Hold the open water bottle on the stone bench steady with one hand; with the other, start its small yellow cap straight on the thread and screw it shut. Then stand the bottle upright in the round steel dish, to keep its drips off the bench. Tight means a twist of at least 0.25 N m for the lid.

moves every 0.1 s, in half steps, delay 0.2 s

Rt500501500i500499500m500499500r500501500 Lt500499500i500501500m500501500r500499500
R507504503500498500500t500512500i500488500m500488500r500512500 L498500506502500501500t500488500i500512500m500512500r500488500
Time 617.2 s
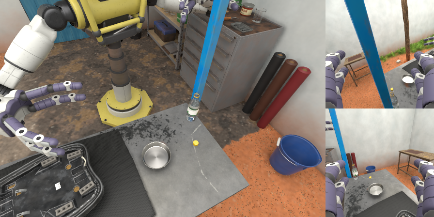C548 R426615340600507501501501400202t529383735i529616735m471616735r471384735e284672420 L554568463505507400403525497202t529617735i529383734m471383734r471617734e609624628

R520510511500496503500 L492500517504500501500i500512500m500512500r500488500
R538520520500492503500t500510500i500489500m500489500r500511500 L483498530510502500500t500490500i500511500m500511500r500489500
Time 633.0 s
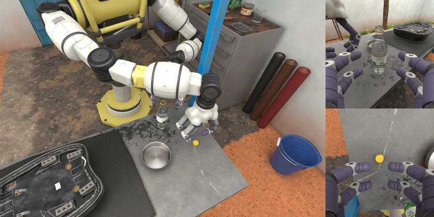C548 R552699382499600500408499460044t529465711i529534710m471535711r471465710e440617414 L512686426478531407403500523110t529567734i529432734m471432734r471567734e582682608

hold
Lt500495500i500505500m500505500r500495500
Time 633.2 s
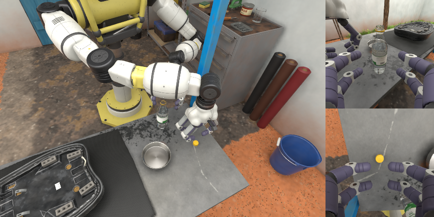C548 R552699382499600500408500460044t529465711i529534710m471535711r471465710e439617414 L512686426479531407403500523110t529567734i529432734m471432734r471567734e582682608

R500506500 L497504490t500488500i500512500m500512500r500488500
R500512500 L493510479t500488500i500512500m500512500r500488500
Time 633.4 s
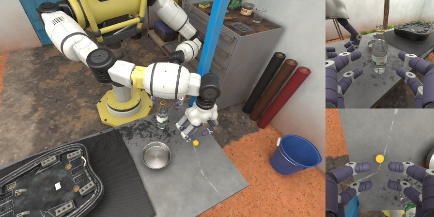C548 R552699382500600500408500460044t529465711i529534710m471535711r471465710e439617414 L512686426479531407403500523108t529567734i529433734m471433734r471567734e582682608

R500522500 L492516463t500499500i500501500m500501500r500499500
R500530500 L490520451t500493499i500511499m500511499r500489499
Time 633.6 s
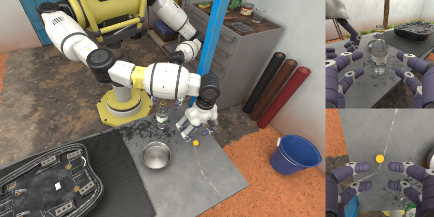C548 R552700382500600500408500460044t529465711i529534710m471535711r471465710e439618414 L511687424478531407403500523090t529557734i529441734m471441734r471558734e581683606

R500534500498500499500 L490520448t500496500i500503500m500503500r500496500
R501532498 L489518453t500491499i500513499m500513499r500487499
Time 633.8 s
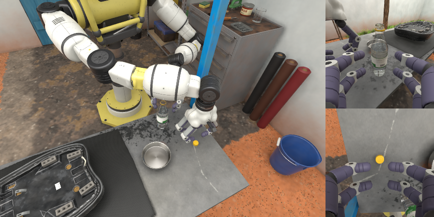C548 R552704382499600501408500460044t529465711i529534710m471535711r471465710e440619415 L510689419478531407403500523090t529558734i529442734m471442734r471558734e579684601

R501528498 L490516461t500500501i500500501m500500501r500500501
R500524500 L494512472
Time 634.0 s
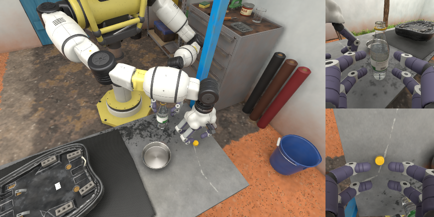C548 R553707382500600500408500460044t529465711i529534710m471535711r471465710e440621415 L509691413478531407403500523078t529552734i529448734m471448734r471551734e577685596

R499516502 L495508481
R500510500 L498506486r500502500
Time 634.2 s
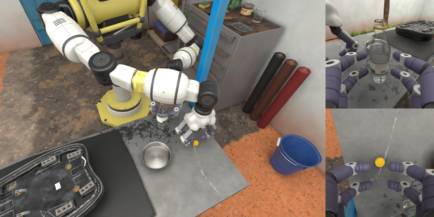C548 R553710382500600500408500460044t529465711i529534710m471535711r471465710e440622415 L508693410478531407403500523078t529552735i529449734m471449734r471551735e576686593

L498502493
hold
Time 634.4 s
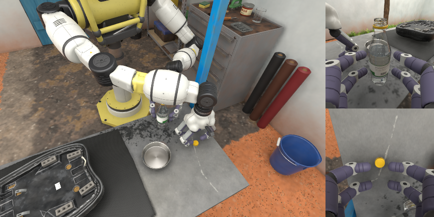C548 R552711382500600500408500460044t529465711i529534710m471535711r471465710e439623415 L508694408478531407403500523080t529553735i529448735m471448735r471552735e575686592

hold
hold
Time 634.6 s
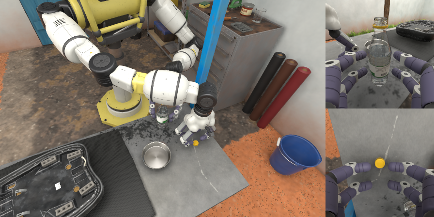C548 R553711382500600500408500460044t529465711i529534710m471535711r471465710e439623415 L508693408478531407403500523080t529553735i529447735m471447735r471552735e575686592

R500508500 Lt500495500i500505500m500505500r500495500
R500518500 Lt500494500
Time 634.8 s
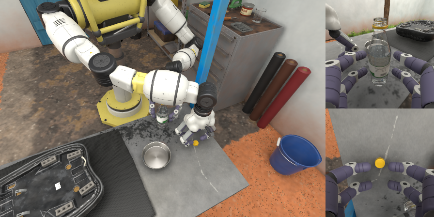C548 R553711382500600500408500460044t529465711i529534710m471535711r471465710e439623415 L508693408479531407403500523080t529553735i529447735m471447735r471553735e575686592

R500522500 Li500505500m500505500r500495500
R500518500 Lt500494500i500505500m500505500r500495500
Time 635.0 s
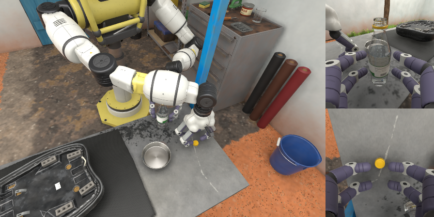C548 R553713382500600500408500460044t529465711i529534710m471535711r471465710e440624415 L508693408479531407403500523073t529549735i529451735m471451735r471549735e575686592

R500512500 Lt500494500i500506500m500506500r500494500
R500510500 Lt500494500i500506500m500506500r500494500
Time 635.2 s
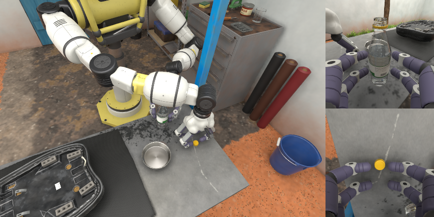C548 R553715382500600500408500460044t529465711i529534710m471535711r471465710e440625416 L508693408479531407403500523068t529547735i529453735m471453735r471547735e575686592

Lt500494500i500506500m500506500r500494500
Lt500494500i500506500m500506500r500495500
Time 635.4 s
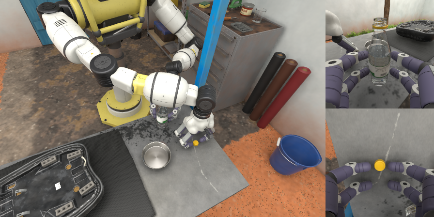C548 R553716382500600500408500460044t529465711i529534710m471535711r471465710e440625416 L508693408479531407403500522060t529542735i529457735m471457735r471543735e575686592

Lt500499499i500502499m500502499r500499499
Lt500494498i500508498m500508498r500492498
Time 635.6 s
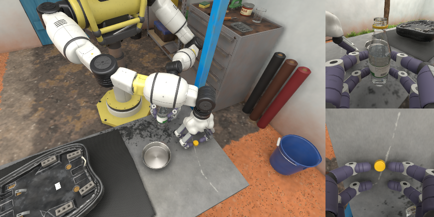C548 R553716382500600500408500460044t529465711i529534710m471535711r471465710e440625416 L508693408479531407403500522056t529540735i529458735m471458735r471541735e575686592

Lt500489497i500515496m500516496r500485496
R499502502 L500500500t500486496i500520494m500520494r500480494
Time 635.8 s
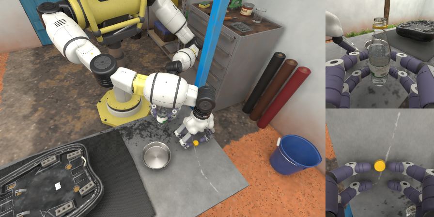C548 R553716382500600500408500460044t529465711i529534710m471535711r471465710e440625416 L508693408479531407403500523055t529540735i529459735m471459735r471541735e575686592

hold
R500504500 Li500518495r500482495
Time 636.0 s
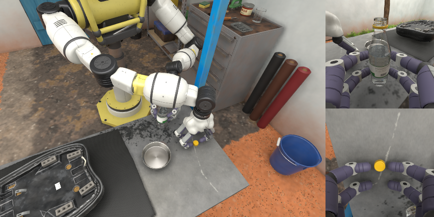C548 R552717382500600500408500460044t529465711i529534710m471535711r471465710e440625416 L508693408479531407403500523052t529538734i529461734m471460734r471539734e575686592

hold
Li500516496
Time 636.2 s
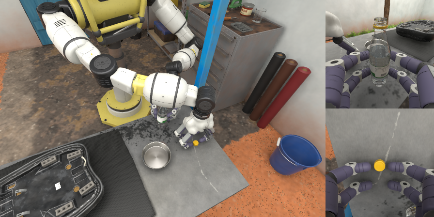C548 R552717382500600500408500460044t529465711i529534710m471535710r471466710e440625416 L508693408479531407403500523050t529537734i529462733m471462734r471539734e575686592

hold
hold
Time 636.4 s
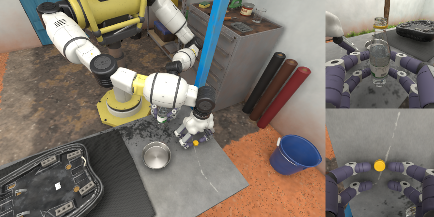C548 R552717382500600500408500460044t529465711i529534710m471535710r471466710e440625416 L508693408479531407403500523049t529537734i529463733m471462733r471538734e575686592

Rt500506500i500490500m500490500r500510500
hold
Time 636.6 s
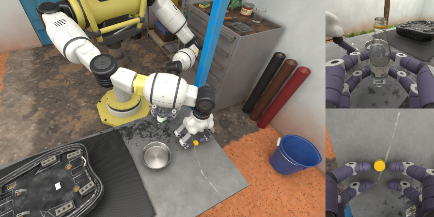C548 R552717382500600500408500460044t529465711i529534710m471535710r471466710e440625416 L508693408479531407403500523049t529537734i529463733m471462733r471538734e575686592

Ri500495500m500495500r500505500
Rt500503500i500496500m500496500r500504500
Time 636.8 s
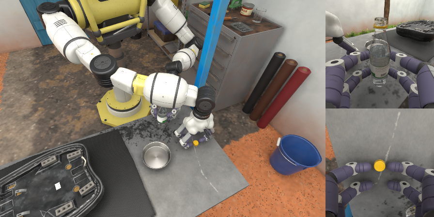C548 R552717382500600500408500460033t529470711i529528710m471528710r471472710e440625416 L508693408479531407403500522049t529537734i529463733m471462733r471538734e575686592

Ri500499500
R500504500t500498500i500499500m500499500r500501500
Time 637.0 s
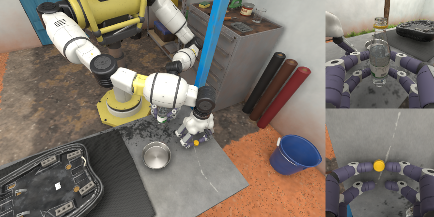C548 R553717382500600500408500460030t529471711i529527710m471527710r471474710e440625416 L508693408479531407403500522049t529537734i529463733m471462733r471538734e575686592

Rt500499499i500497499m500498499r500502499
Rt500500499i500496498m500497498r500503498
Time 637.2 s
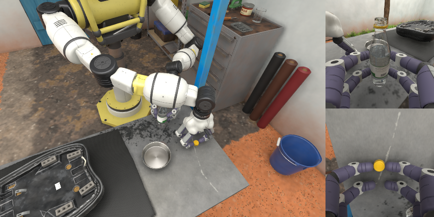C548 R553717382500600500408500460029t529471711i529526711m471525710r471475710e440625416 L508693408479531407403500523049t529537734i529463733m471462733r471538734e575686592

R500502500m500498499r500502499
Rt500504499i500495499m500496499r500504499
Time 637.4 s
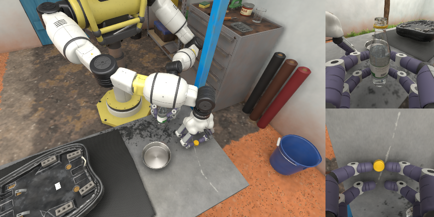C548 R552717382500600500408500460029t529470710i529525710m471524709r471476709e440626416 L508693408479531407403500523049t529537734i529463733m471462733r471538734e575686592

hold
hold
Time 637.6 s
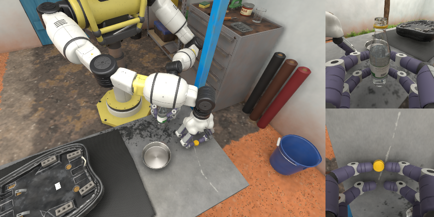C548 R553717382500600500408500460028t529471710i529524710m471522709r471478709e440626416 L508693408479531407403500523049t529537734i529463733m471462733r471538734e575686592

Rt500504499i500495499m500498500r500502500
R497494500500496500500
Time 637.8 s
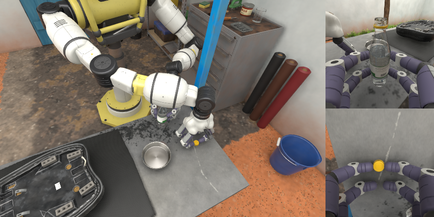C548 R553717382500600500408500460027t529471710i529524710m471520708r471480708e440626416 L508693408479531407403500523049t529537734i529463733m471462733r471538734e575686592

R494482501500488500500t500503499
R487462500502476501500
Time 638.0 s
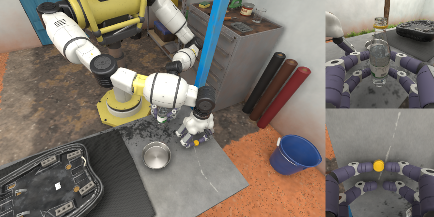C548 R552717382500600500409500459027t529472710i529524711m471519708r471481709e439625415 L508693408479531407403500523049t529537734i529463733m471462733r471538734e575686592

R478440503502460501500t500502499i500496498m500501500r500499500
R469424503500444500500i500497499m500502501r500498501
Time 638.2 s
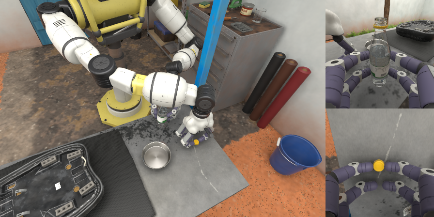C548 R551713382500600499413500451027t529471710i529524711m471519708r471481709e437624413 L508693408479531407403500523049t529537734i529463733m471462733r471538734e575686592

R461412504502434501500t500501500m500503501r500497501
R458414505504430501500i500498499
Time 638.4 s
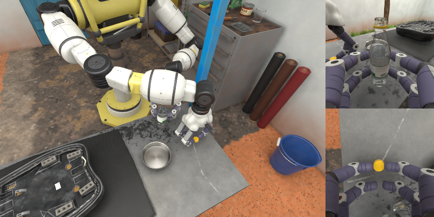C548 R548705383500600498425499434028t529471710i529524711m471520709r471480709e432621408 L508693408478531407403500523049t529537734i529463733m471462733r471538734e575686592

R455416505503426502500m500502501r500498501
R455422505505428504500
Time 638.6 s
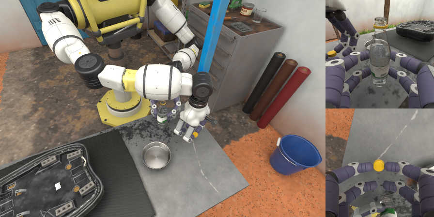C548 R543695383501600498445499416028t529471711i529524711m471521709r471479709e426616402 L508693408478531407403500523049t529537734i529463733m471462733r471538734e575686592

R457426506505428504500
R457430506505426504500t500502499i500497499m500499500r500501500
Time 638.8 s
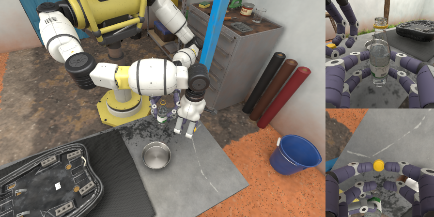C548 R539687384501600498470499404028t529471711i529524711m471522710r471478710e421612398 L508693408478531407403500523049t529537734i529463733m471462733r471538734e575686592

R455432508502428504500t500503499
R458438510502428504500
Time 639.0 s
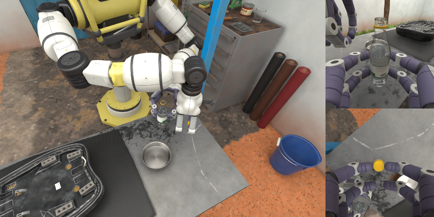C548 R534679385502600499499499400028t529471711i529524711m471522710r471478710e416609395 L508693408478531407403500523049t529537734i529463733m471462733r471538734e575686592

R457442512503428505500
R459446513503428505500t500502499i500496498
